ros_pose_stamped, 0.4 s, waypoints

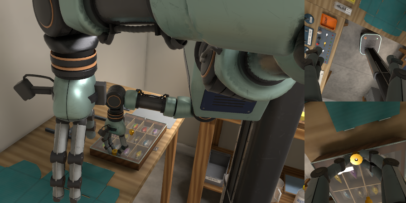R 338 -228 52, 0 1 -100, 85 -53 -1, 18, tips 0 -18 146, 12 17 147, -12 19 147. L 314 328 460, 0 0 -100, 0 -100 0, 126, tips 0 75 145, 12 -74 147, -12 -74 147. Base. Camera 204 697 763, 0 -89 -46, -100 -4 7
right_pose: {position: {x: 0.3382, y: -0.2284, z: 0.0520}, orientation: {x: -0.874, y: -0.486, z: 0.001, w: 0.003}}
right_gripper: {position: 0.0184}
right_thumb: {thumb_x: 0.0000, thumb_y: -0.0177, thumb_z: 0.1458}
right_index: {index_x: 0.0115, index_y: 0.0167, index_z: 0.1468}
right_middle: {middle_x: -0.0115, middle_y: 0.0189, middle_z: 0.1466}
left_pose: {position: {x: 0.3140, y: 0.3277, z: 0.4602}, orientation: {x: 1.000, y: 0.000, z: -0.001, w: 0.000}}
left_gripper: {position: 0.1261}
left_thumb: {thumb_x: 0.0000, thumb_y: 0.0751, thumb_z: 0.1454}
left_index: {index_x: 0.0115, index_y: -0.0741, index_z: 0.1465}
left_middle: {middle_x: -0.0115, middle_y: -0.0741, middle_z: 0.1465}
base: {forward: 0.0000, left: 0.0000, turn_left: 0.000}

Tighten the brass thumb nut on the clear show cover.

right_pose: {position: {x: 0.3383, y: -0.2286, z: 0.0510}, orientation: {x: -0.874, y: -0.486, z: 0.001, w: 0.003}}
right_gripper: {position: 0.0002}
right_thumb: {thumb_x: 0.0000, thumb_y: 0.0082, thumb_z: 0.1324}
right_index: {index_x: 0.0115, index_y: -0.0029, index_z: 0.1380}
right_middle: {middle_x: -0.0115, middle_y: -0.0020, middle_z: 0.1390}
left_pose: {position: {x: 0.3143, y: 0.3275, z: 0.4603}, orientation: {x: 1.000, y: 0.000, z: -0.001, w: 0.000}}
base: {forward: 0.0001, left: 0.0002, turn_left: 0.000}
